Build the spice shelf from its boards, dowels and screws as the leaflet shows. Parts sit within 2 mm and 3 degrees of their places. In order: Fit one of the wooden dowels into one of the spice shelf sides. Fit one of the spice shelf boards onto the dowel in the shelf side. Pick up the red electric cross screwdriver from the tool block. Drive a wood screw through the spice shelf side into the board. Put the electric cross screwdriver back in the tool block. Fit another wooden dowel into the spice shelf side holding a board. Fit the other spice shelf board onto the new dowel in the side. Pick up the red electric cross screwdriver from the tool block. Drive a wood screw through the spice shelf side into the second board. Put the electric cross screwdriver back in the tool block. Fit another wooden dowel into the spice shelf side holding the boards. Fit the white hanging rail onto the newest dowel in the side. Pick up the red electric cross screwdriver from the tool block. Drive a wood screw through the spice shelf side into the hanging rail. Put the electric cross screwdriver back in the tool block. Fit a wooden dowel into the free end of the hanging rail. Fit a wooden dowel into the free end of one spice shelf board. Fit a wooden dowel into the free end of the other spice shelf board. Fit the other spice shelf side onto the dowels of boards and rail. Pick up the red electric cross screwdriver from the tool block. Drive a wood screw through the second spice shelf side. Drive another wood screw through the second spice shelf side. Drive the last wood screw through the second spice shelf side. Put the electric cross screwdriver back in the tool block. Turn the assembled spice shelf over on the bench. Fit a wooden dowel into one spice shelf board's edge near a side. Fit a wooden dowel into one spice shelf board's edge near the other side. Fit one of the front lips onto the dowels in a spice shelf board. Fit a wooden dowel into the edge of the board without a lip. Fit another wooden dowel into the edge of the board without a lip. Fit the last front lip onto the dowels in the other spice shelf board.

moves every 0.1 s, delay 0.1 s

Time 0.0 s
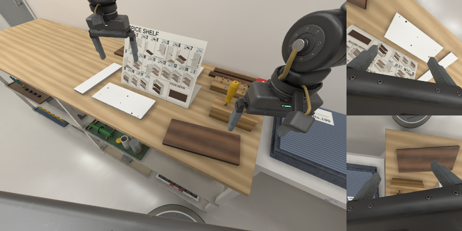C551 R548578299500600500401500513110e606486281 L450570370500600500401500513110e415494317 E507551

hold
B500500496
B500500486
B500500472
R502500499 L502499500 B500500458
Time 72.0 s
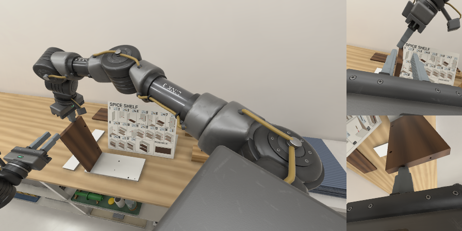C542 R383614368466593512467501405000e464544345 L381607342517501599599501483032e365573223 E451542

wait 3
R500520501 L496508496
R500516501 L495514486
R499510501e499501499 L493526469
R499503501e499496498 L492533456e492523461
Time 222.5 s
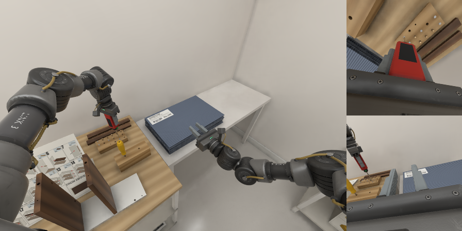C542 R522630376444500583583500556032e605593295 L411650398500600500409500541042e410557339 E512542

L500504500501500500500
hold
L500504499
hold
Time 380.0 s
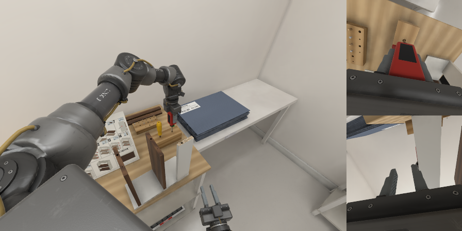C542 R534665317484501599401500484032e584645204 L495651406500600500557500418042e460555361 E532542

L500512500
L500513500
L500511499
L500507499
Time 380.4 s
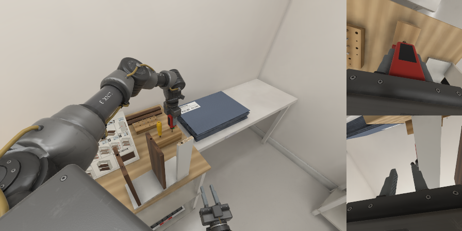C542 R534665317484501599401500484032e584645204 L496656406500600500557500418042e462559361 E532542

L500504499
L500501500
hold
hold
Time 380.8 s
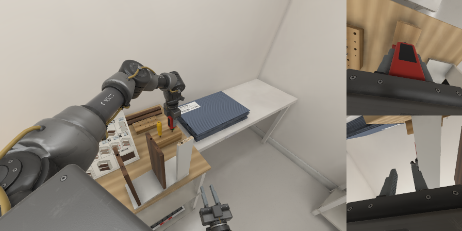C542 R534665317484501599401500484032e584645204 L496658406500600500557500418042e462560361 E532542

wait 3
L500500500
hold
hold
L500501500500500500524
hold
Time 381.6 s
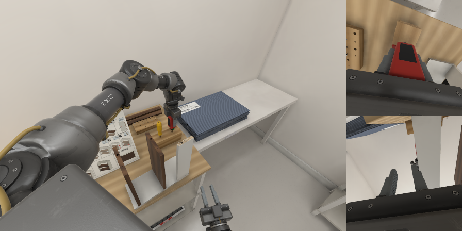C542 R534665317484501599401500484032e584645204 L496658406500600500557500418042e463560361 E532542

hold
hold
hold
hold
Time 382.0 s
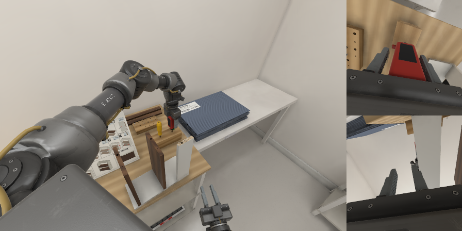C542 R534665317484501599401500484032e584645204 L496658406500600500557500418066e463561361 E532542

L500497500
L500493500
L500486500e496494502
L500477500e494489502
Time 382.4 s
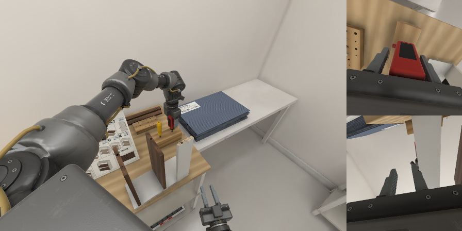C542 R534665317484501599401500484032e584645204 L496656406500600500557500418066e462559361 E532542

L499467500
L499458500
L496453502501498500500
L490454507503495499500
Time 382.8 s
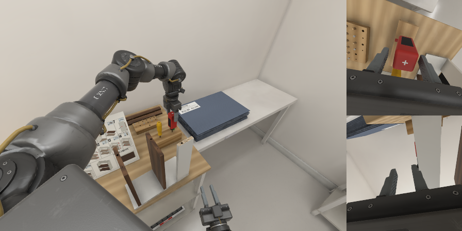C542 R534665317484501599401500484032e584645204 L496643407500600500557500418066e459553362 E532542

L480458514506491497500
L469463523508487495500
L459471529510484494500
L455479532511483493500
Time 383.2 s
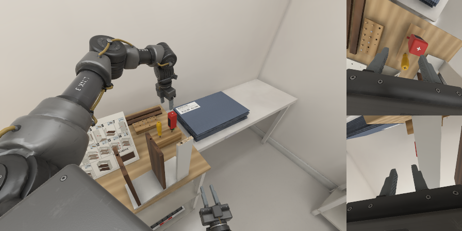C542 R534665317484501599401500484032e584645204 L484625415505599512570505429066e442541362 E532542

L455492532511484492500
L454504533510484491500
L455515532510483491500
L459523530510484491500
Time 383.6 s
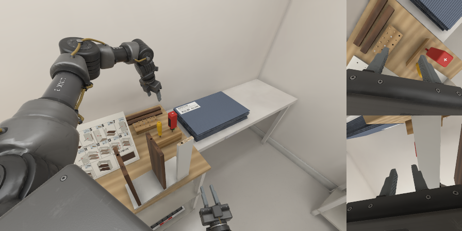C542 R534665317484501599401500484032e584645204 L467624427511596526584505446066e428543360 E532542

L468524524508487492500
L477520517506491493500
L487513510504495495500
hold
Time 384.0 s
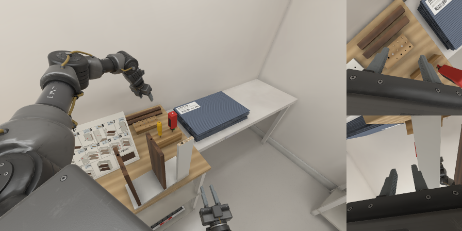C542 R534665317484501599401500484032e584645204 L455633436516591538592500461066e416552358 E532542

L499501500501499500500
hold
hold
L500501500
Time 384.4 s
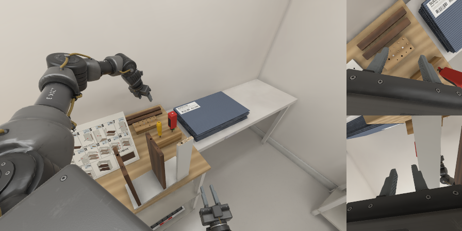C542 R534665317484501599401500484032e584645204 L454634436516591539593500462066e415552358 E532542

R500503500e500505500 L500504500e501501500
R500509500e500511500 L501509500e501507500
R500517500e500518500 L501516500e500515500
R500523500e500521500 L501522500e500522500
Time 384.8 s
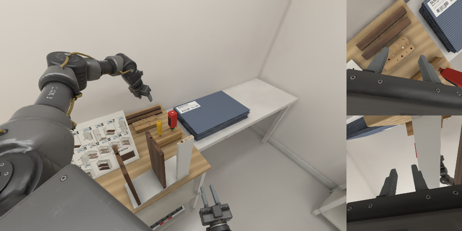C542 R534665317484501599401500484032e584644204 L455634436516591539592500462066e415551358 E532542

R500528500e498523500 L500528500e500525500
R500527500e498523500 L500527500e500525500
R500524500e500522500 L500524499e500523500
R500522499e501522500 L500521499e499522500
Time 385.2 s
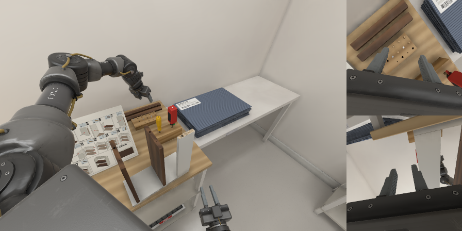C542 R534666317484501599401500484032e584645204 L455635436516591539592500462066e415552358 E532542

R501522499e501522500 L500521499e499522500
R501522500e500522499 L500522500e500522500
R500521500e500522500 L500521500e500521500
R499522500e500522500 L500522500e500522500
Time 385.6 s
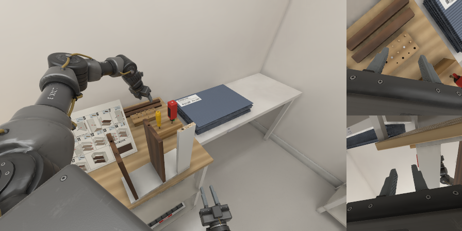C542 R534666317484501599401500484032e584644204 L455635436516591539592500462066e415551358 E532542

R500522500e500522500 L500522500e500522500
R501521500e500522500 L500521500e500522500
R500521500e501522500 L500521500e499522500
R500519500e501522500 L500519500e499521500
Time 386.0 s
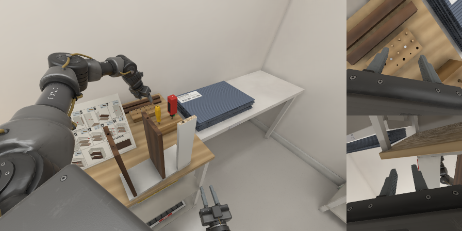C542 R534666317484501599401500484032e584645204 L455635436516591539592500462066e415552358 E532542

R500515500e503521500 L500515500e499518499
R500508499e502513500 L500508500
hold
hold
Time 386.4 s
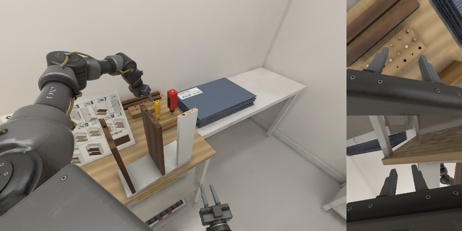C542 R534664317484501599401500484032e584645204 L454633436516591539592500462066e415551358 E532542

hold
hold
L500500500500500500460
L499498501499497500460
L497497501498494500460
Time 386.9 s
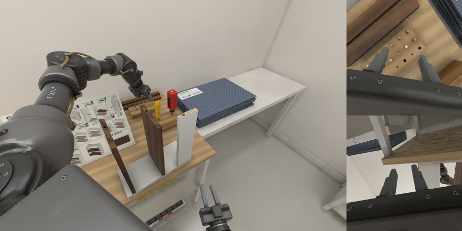C542 R534664317484501599401500484032e584645204 L454634436516591539593500462065e415551358 E532542

L496507503496490501465
L494520503495487502500
L496525503495488502500
L497522502497491501500
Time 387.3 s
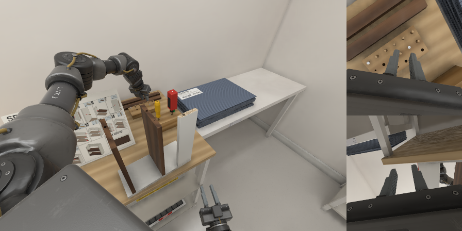C542 R534664317484501599401500484032e584645204 L453636437510593536597500474023e420553360 E532542

R500500500 L499512500
hold
L500499499500500500500
hold
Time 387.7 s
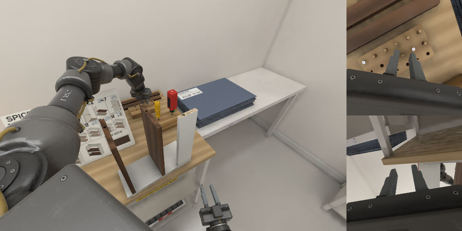C542 R534664317484501599401500484032e584645204 L452642438507594534598500482023e424556360 E532542

hold
L500503500
R500500500 L499506500
L499511500
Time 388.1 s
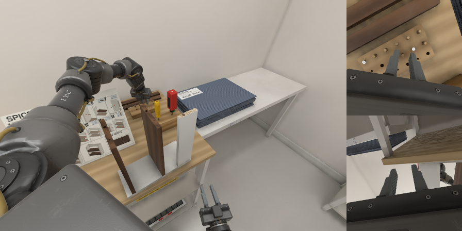C542 R534665317484501599401500484032e584645204 L452642438507594534598500482023e424557360 E532542

L499513500
L500512500
L500508501
L500504500
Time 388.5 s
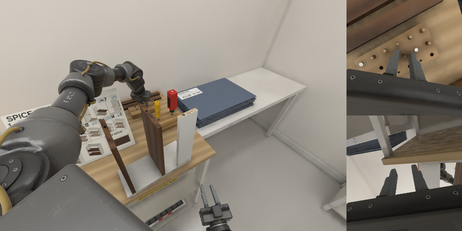C542 R534665317484501599401500484032e584645204 L452647438507594534598500482023e426560360 E532542

hold
hold
L500500500500500500478
hold
